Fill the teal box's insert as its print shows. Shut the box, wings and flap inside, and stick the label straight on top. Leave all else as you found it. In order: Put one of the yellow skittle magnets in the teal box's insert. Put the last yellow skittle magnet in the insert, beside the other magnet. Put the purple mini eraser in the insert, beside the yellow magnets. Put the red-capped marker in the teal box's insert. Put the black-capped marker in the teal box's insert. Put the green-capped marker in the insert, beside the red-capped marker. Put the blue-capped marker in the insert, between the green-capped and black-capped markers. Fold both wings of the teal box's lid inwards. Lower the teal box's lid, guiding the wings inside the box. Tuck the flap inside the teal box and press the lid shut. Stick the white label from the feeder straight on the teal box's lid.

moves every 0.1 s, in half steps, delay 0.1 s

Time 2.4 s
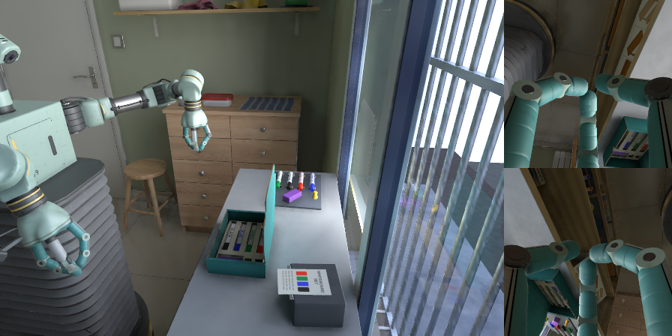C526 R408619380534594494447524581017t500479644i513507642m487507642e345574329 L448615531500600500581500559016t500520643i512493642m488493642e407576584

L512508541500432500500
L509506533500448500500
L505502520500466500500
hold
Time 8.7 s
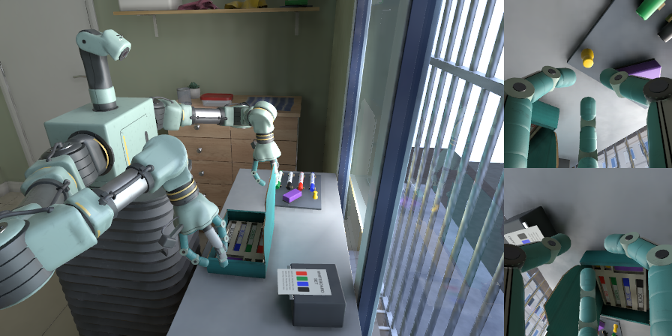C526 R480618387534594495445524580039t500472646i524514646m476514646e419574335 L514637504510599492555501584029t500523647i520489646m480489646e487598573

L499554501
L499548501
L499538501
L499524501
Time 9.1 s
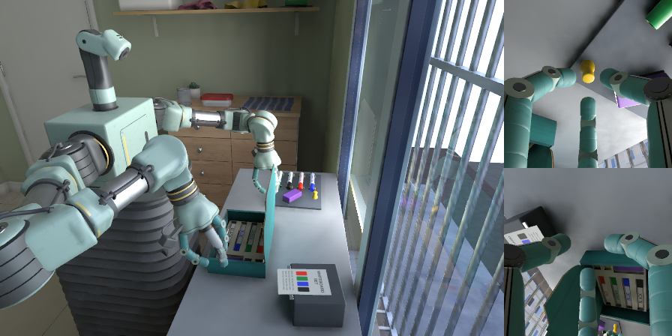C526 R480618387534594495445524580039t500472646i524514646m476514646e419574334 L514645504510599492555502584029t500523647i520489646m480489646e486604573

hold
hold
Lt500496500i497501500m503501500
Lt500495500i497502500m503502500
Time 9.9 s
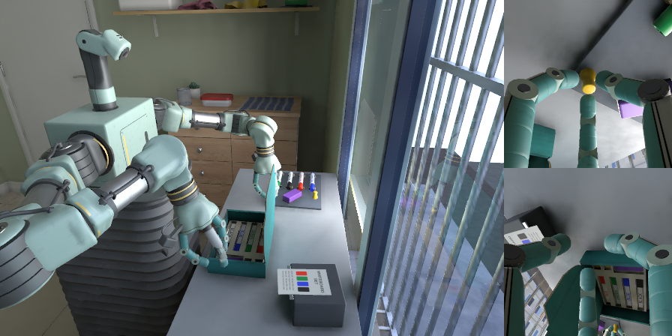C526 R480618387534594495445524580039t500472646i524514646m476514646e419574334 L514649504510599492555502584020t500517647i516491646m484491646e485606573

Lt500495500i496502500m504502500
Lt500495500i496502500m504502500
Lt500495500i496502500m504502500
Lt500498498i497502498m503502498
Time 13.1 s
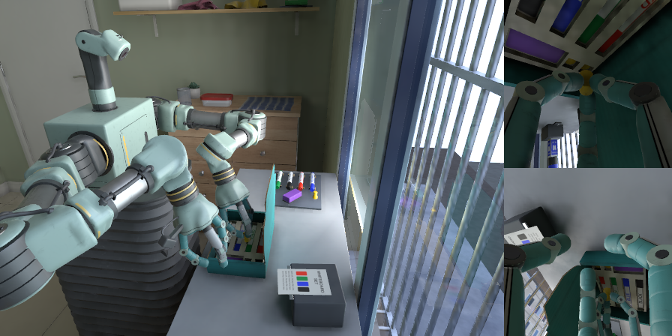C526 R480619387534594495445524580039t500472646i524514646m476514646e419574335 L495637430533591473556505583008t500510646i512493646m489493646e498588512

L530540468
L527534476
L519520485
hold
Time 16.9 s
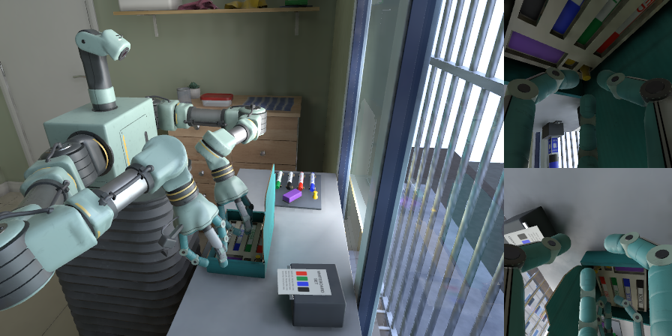C526 R480618387534594495445524580039t500472646i524514646m476514646e419573335 L493634436532590472556505583024t500520646i517490646m483490646e499584517

L508492640508494511500
L510494640508494511500
L512496639508494511500
L512494639507494513500
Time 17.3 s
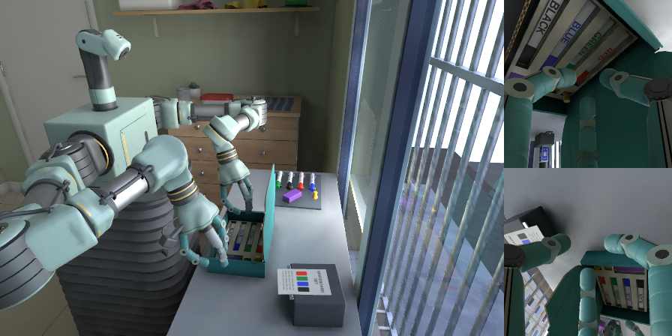C526 R480618387534594495445524580039t500472646i524514646m476514646e419574335 L493633458528593477553505585029t500522646i519489646m481488646e500582537

L515496639508494511500
L526496636508494511500e460490634
L542498629508494511500
L567500613507494513500
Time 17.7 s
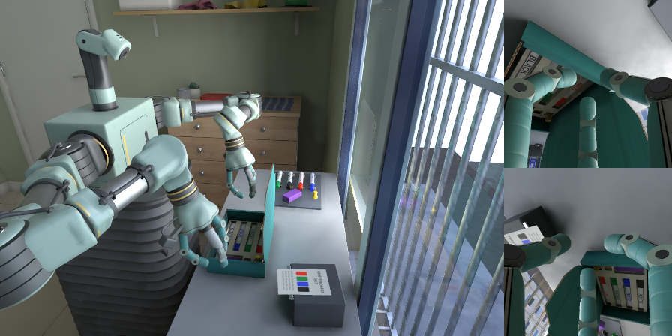C526 R480618387534594495445524580039t500472646i524514646m476514646e419574334 L496632480522596482550505587029t500522646i519489646m481488646e495582559

L592502592507494513500
L612504567507494513500
L625504546508494511500
L632506533508494511500
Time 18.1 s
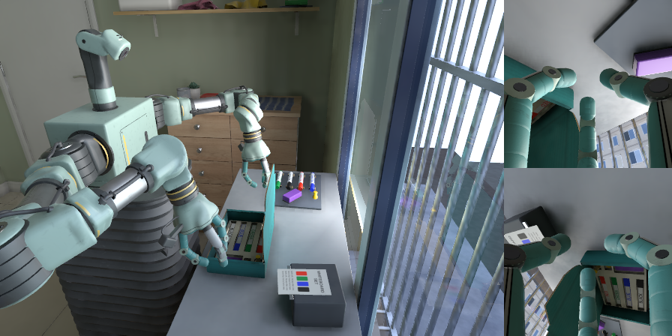C526 R480618387534594495445524580039t500472646i524514646m476514646e419574334 L509633496516598486546505588029t500522646i519489646m481488646e489581573

L637506526508494509500
L637506524507494510500
L634506523507494510500
L628504523507494507500
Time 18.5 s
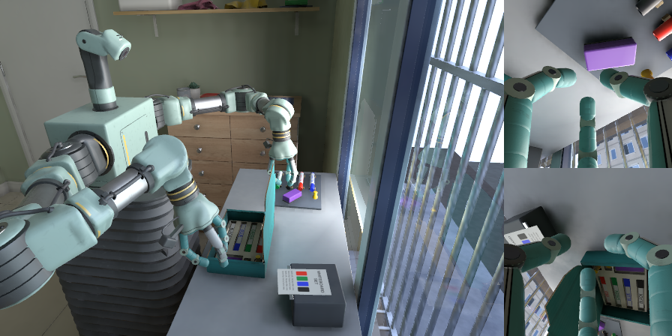C526 R480618387534594495445524580039t500472646i524514646m476514646e419574334 L528634500510599490544504590029t500522646i519489646m481488646e491579568

L617504520507494507500
L594504517
L571502513504496504500
L542500509
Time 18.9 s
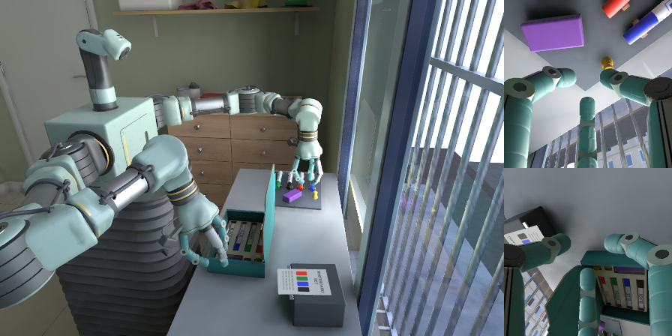C526 R480618387534594495445524580039t500472646i524514646m476514646e419574334 L550636504504600495540503591029t500522646i519489646m481488646e496577556

hold
hold
hold
hold
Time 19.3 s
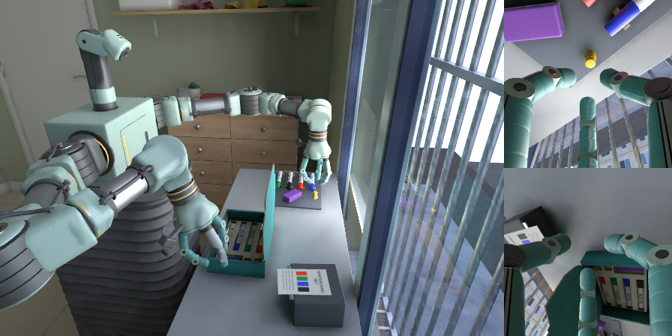C526 R480618387534594495445524580039t500472646i524514646m476514646e419574334 L556636505503600496539503592029t500522646i519489646m481488646e497577551

L499510501
L499524504
L499540504
L497548506
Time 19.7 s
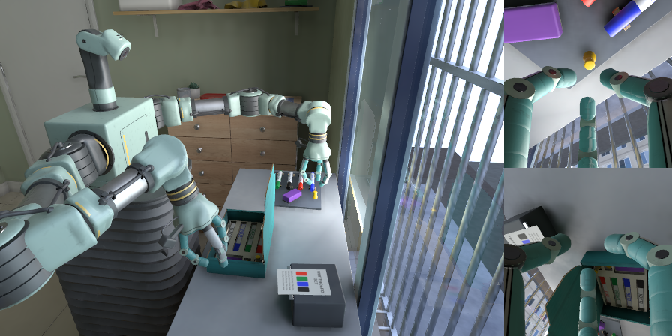C526 R480618387534594495445524580039t500472646i524514646m476514646e418574334 L556638505503600496539502592029t500522646i519489646m481488646e498578551

L497546506
L496538504
L497530503
L497524503
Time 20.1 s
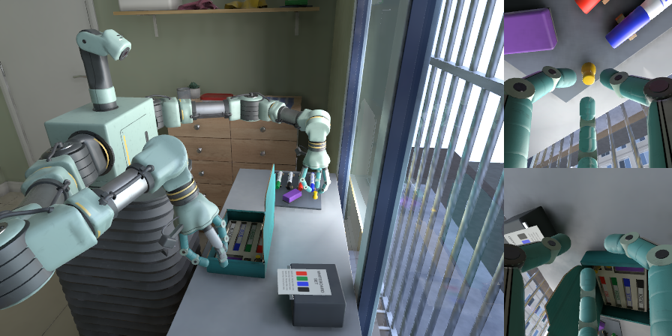C526 R480618387534594495445524580039t500472646i524514646m476514646e419574334 L556645506503600496539503592029t500522646i519489646m481488646e497583551

L499516501
hold
hold
Lt500497500i497501500m502502500
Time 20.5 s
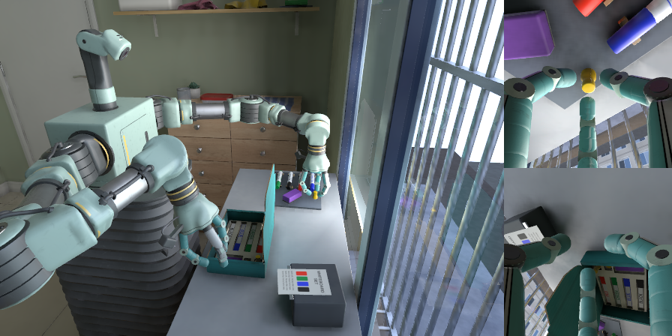C526 R480618387534594495445524580039t500472646i524514646m476514646e419574334 L556649506503600496539503592029t500522646i519489646m481488646e497585551

Lt500496500i497502500m503502500
Lt500496500i497502500
Lt500496500i497502500m503502500
Lt500496500i496502500m503502500
Lt500496500m503502500
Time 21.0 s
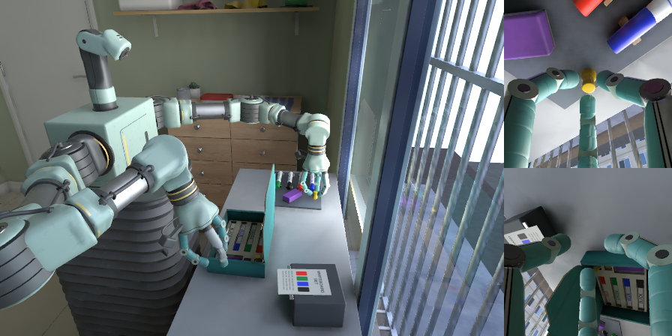C526 R480618387534594495445524580039t500472646i524514646m476514646e419574334 L556649506503600496539502592021t500518646i516491646m484490646e497585551

Lt500496500i496502500m503502500
Lt500496500i496502500m504502500
Lt500496500i496502500
Lt500498500i498501500m504502500
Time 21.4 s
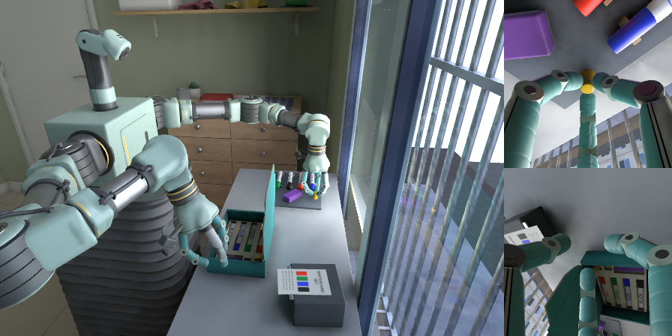C526 R480618387534594495445524580039t500472646i524514646m476514646e419574334 L556649506503600496539502592012t500513646i512493646m487492646e497585551

Lt500498499i497502498m503502498
Lt500495497i493505496m507504496
Lt500492495i489507493m510506493
Li490506494m510506494
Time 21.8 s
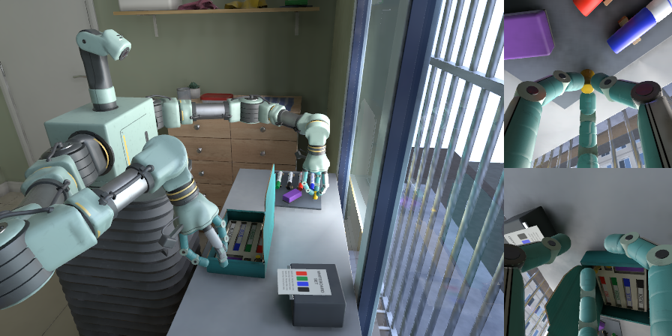C526 R480618387534594495445524580039t500472646i524514646m476514646e419574334 L556649506503600496539502592010t500512646i511494646m488493646e497585551

Li490505494
Lm509505495
hold
Lt500493497
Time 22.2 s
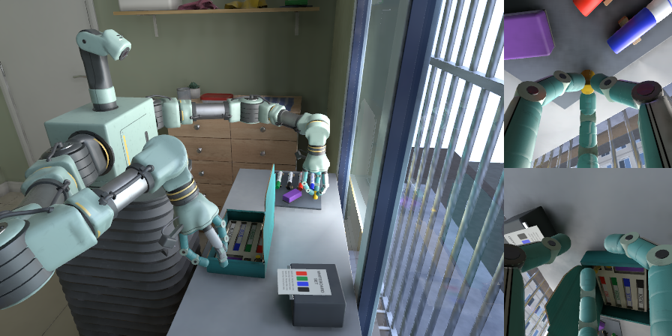C526 R480618387534594495445524580039t500472646i524514646m476514646e419574334 L556649506503600496539502592009t500512646i511494646m489493646e497585551

hold
L497488503
L497470503
L487444498
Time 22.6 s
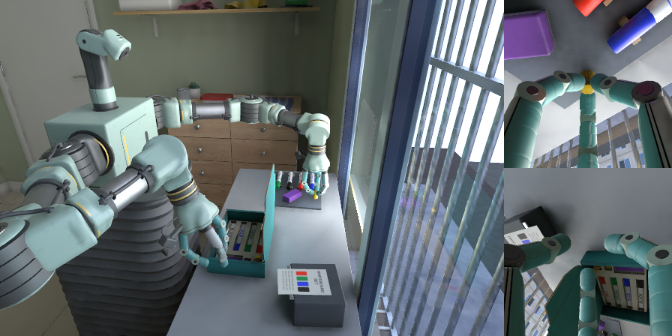C526 R480618387534594495445524580039t500472646i524514646m476514646e419574334 L556648506503600496539502592009t500512646i511494646m489493646e497585551

L470420492499500499500
L439420486497500497500
L404438479493500496500
L376464470492500494500
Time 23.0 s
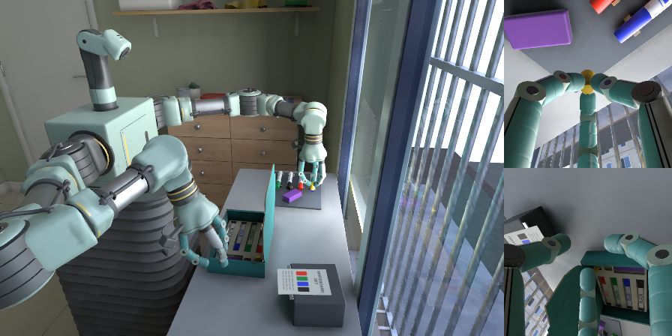C526 R480618387534594495445524580039t500472646i524514646m476514646e419574334 L552638504504600495539503592009t500512646i511494646m489493646e497579554

L361482465492500494500
L356488464492500494500
L354492464492500494500
L355492459489500494500
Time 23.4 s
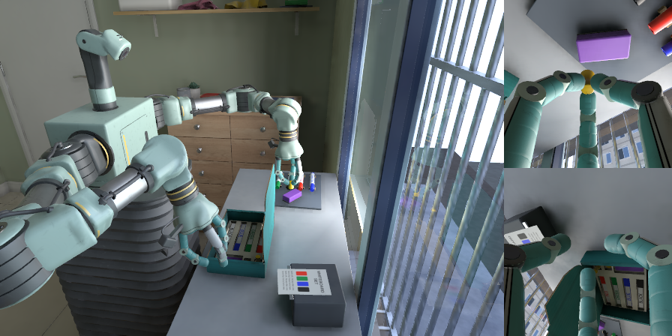C526 R480618387534594495445524580039t500472646i524514646m476514646e418574334 L529634498509599491540505592009t500512646i511494646m489493646e493578566

L358494451489500494500
L371494433489500494500
L390496412490500493500
L414498388490500493500
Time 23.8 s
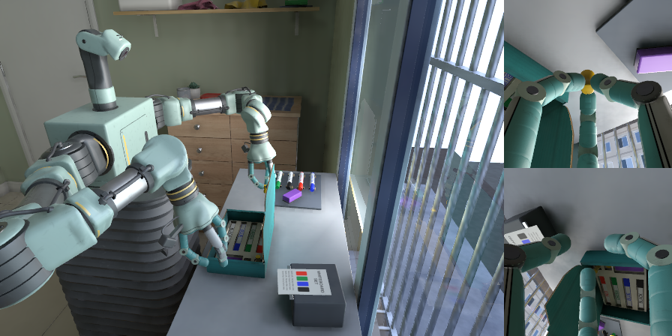C526 R480618387534594495445524580039t500472646i524514646m476514646e419574334 L508633490513598485540509591009t500512646i511494646m489493646e491581569

L440500372490502493500
L458500362490502493500
L468500358490500493500
L473500357490500493500
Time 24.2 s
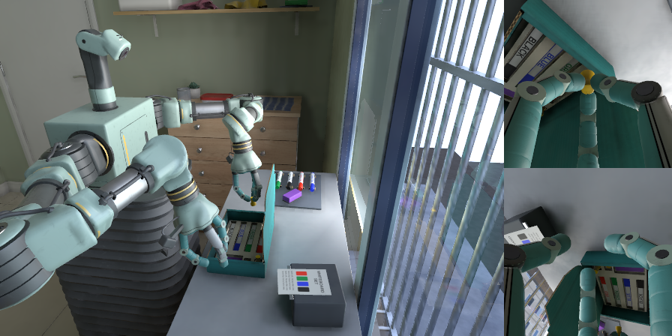C526 R480619387534594495445524580039t500472646i524514646m476514646e419574335 L498633469517597480541512591009t500512646i511494646m489493646e497584552

L473502357490500493500
L474502361490500493500
L475504368490500493500
L481510385490500493500
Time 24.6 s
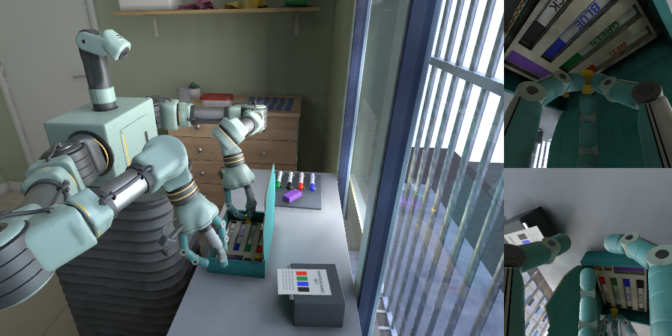C526 R480619387534594495445524580039t500472646i524514646m476514646e419574335 L495634448520595476541514590009t500512646i511494646m489493646e500585530

L486516405e490516415
L494528425e490520435
L501540441
L505548453
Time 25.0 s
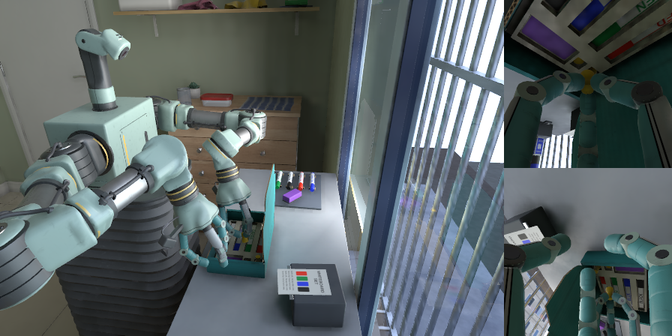C526 R480618387534594495445524580039t500472646i524514646m476514646e419573335 L493637430523593473541516590009t500512646i511494646m489493646e499587514

L506546463
L506534475
hold
hold
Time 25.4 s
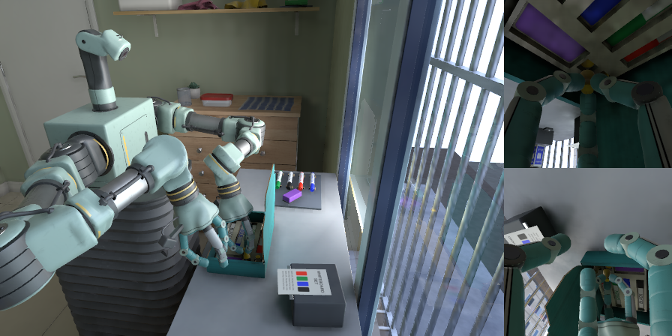C526 R480619387534594495445524580039t500472646i524514646m476514646e419574335 L494644424523594473541516590009t500512646i511494646m489493646e497592508

L499500501
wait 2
L500500503
L500504503
L500508506
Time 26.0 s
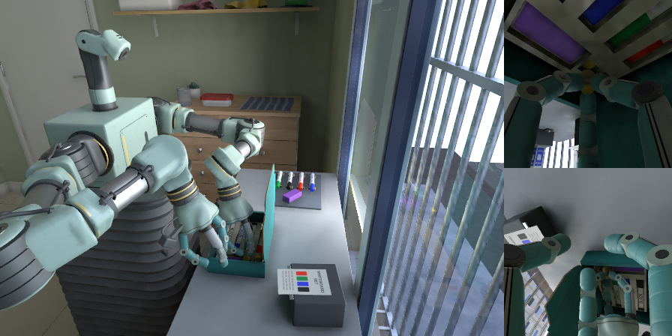C526 R480618387534594495445524580039t500472646i524514646m476514646e419574335 L494645423523593472541517590009t500512646i511494646m489493646e497593508

L500508506
L499506504
L496504507
L494504508
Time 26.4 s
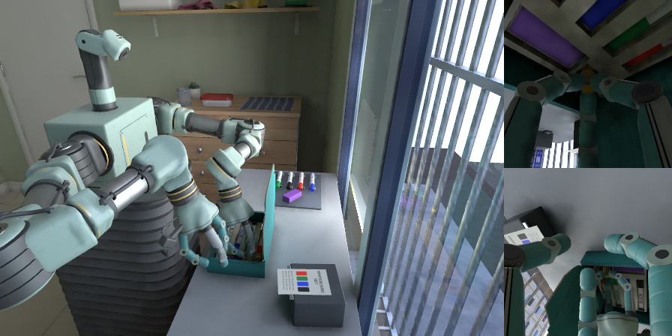C526 R480618387534594495445524580039t500472646i524514646m476514646e419574335 L494647424523593472541517590009t500512646i511494646m489493646e497595508

L494504508
L496506504
L497506503
L499504501t500492496i491505495m508506495
